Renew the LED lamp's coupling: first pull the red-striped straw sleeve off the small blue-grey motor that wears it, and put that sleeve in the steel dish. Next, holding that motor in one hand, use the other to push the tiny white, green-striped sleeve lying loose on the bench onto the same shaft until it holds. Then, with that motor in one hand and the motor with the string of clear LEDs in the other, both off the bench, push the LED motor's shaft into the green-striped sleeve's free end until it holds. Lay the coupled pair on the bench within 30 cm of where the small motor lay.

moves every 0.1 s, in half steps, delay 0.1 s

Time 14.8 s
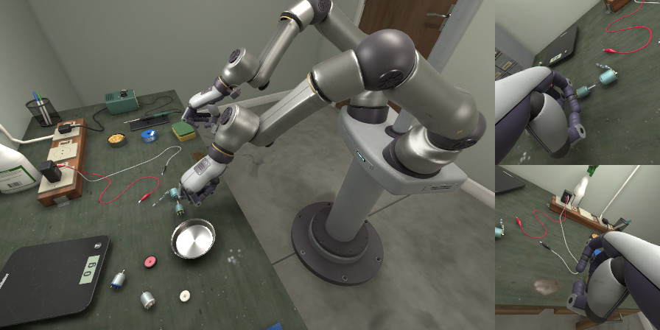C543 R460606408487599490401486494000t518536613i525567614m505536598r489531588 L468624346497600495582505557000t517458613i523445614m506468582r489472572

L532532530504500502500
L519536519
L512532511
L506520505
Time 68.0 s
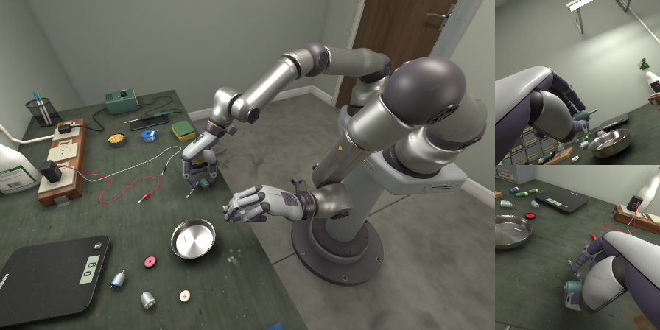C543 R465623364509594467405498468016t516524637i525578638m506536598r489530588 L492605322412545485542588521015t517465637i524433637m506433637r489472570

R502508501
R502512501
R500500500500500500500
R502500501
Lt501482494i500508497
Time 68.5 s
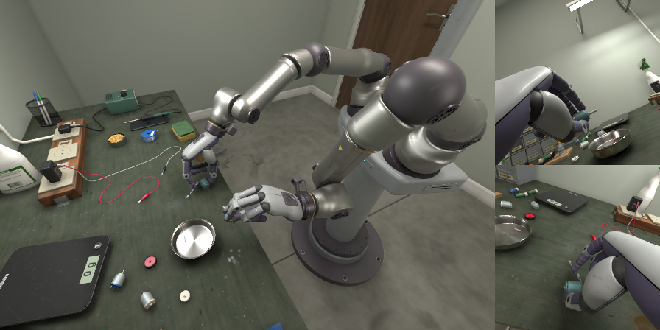C543 R465623364508594466405497468016t516524637i525577638m505536598r489530588 L492605322412545485542588521015t517465637i524433637m505433637r489472570

Ri500501500
R500500500501500498500
hold
hold
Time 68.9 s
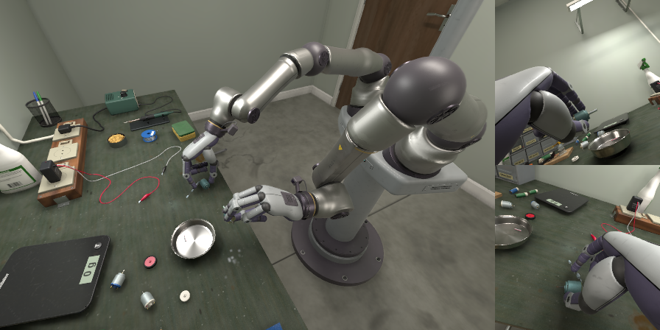C543 R465623364509594466405498468016t516524637i525578638m505536598r489530588 L492605322412545485542588521015t517464637i524433637m505433637r489472570

R502498501500496500500
R504496500502492501500
R504496502501488503500i500500499
R504498502499484502500
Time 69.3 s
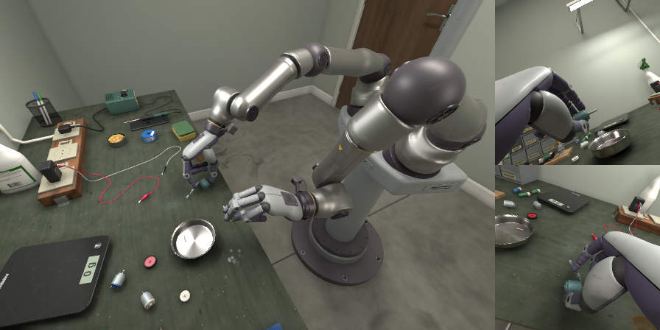C543 R465623365510594467406498466016t516524637i525578638m505536598r489530588 L492605322412545485542588521015t517464637i524433637m506433637r489472570

R503502504498482504500
R502504501498484504500i500500501
R502506501498488504500i500500501
R502508501499490502500
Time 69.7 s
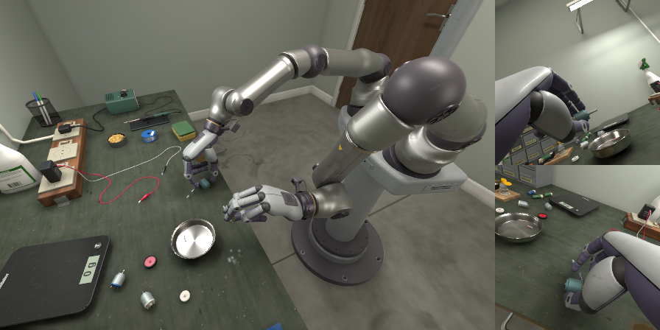C543 R466623365511594468411495455016t516524637i525578638m506536598r489530588 L492605322412545485542588521015t517464637i524433637m506433637r489472570

R500504500
hold
hold
hold
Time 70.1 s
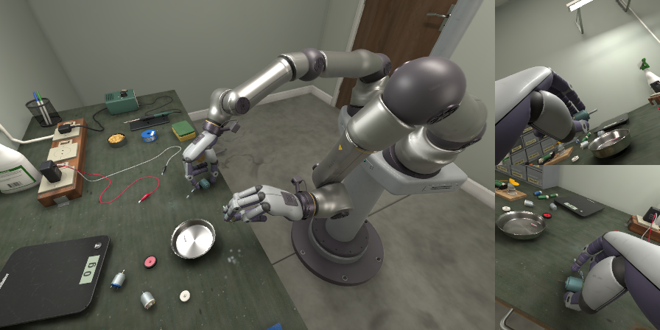C543 R466624365512594468413494451016t516524637i525578638m506536598r489530588 L492605322412545485542588521015t517464637i524433637m505433637r489472570

R500502500
R500508500
R500512500
R502512501
R500500500
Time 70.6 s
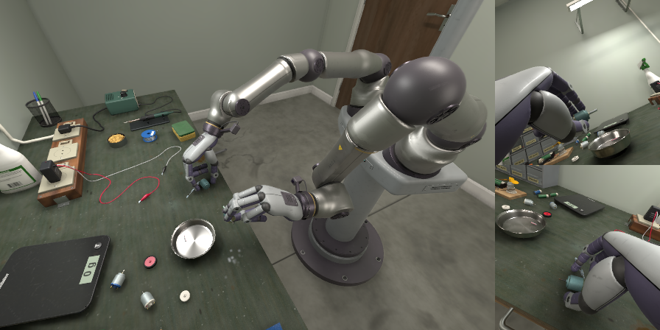C543 R466626365512594468413494451016t516524637i525578638m506536598r489530588 L492605322412545485542588521015t517464637i524433637m506433637r489472570

R500500500
hold
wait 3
R498500504t500501501i500497500
R497500505t500504500i499494499
